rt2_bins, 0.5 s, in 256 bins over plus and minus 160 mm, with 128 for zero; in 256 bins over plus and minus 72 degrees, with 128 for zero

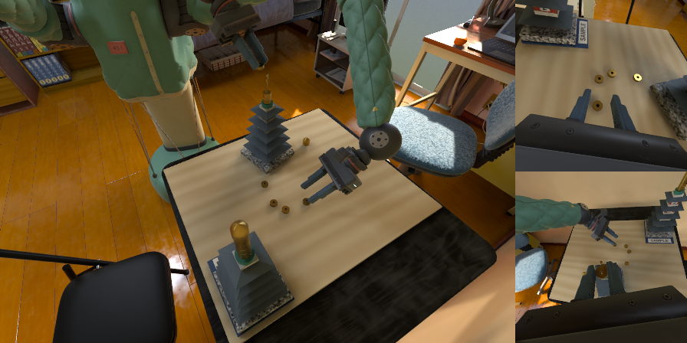R 574 411 1057, 60 43 -67, 58 -82 0, 21. L 809 495 802, 6 -74 -67, -100 -8 0, 37. Camera 1132 311 1319, -63 9 -77, 19 98 -4

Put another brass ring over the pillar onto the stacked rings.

0 142 138 125 128 128 128 219 128 129 104 128 128 128 169
